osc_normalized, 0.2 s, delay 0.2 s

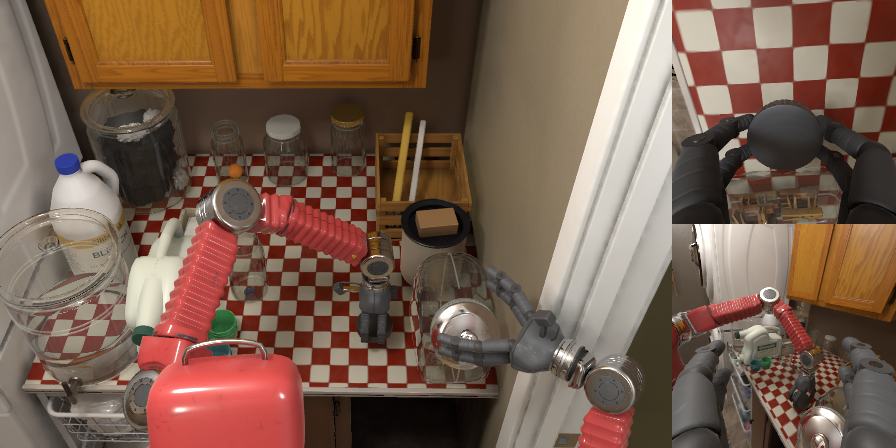R 480 -9 449, -21 98 -7, 97 21 15, 126, tips 18 -74 147, 18 74 147, -18 74 147, -18 -74 147. L 549 286 53, 0 0 -100, 72 70 0, 64, tips 19 41 146, 18 -39 146, -18 -39 146, -18 42 146. Camera -110 -407 1343, 44 55 -71, 77 -64 -2

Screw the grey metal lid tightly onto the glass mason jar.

[0.000, 0.000, 0.000, 0.000, 0.000, 0.000, -1.00, 0.000, 0.000, 0.000, 0.000, 0.000, 0.000, 0.000, 0.000, 0.000, 0.000, 0.000, 0.000, -0.170, 0.142, 0.174, 0.002, -0.007, 0.231, 0.21, 0.000, 0.000, 0.000, 0.000, 0.000, 0.000, 0.000, 0.000, 0.000, 0.000, 0.000, 0.000]
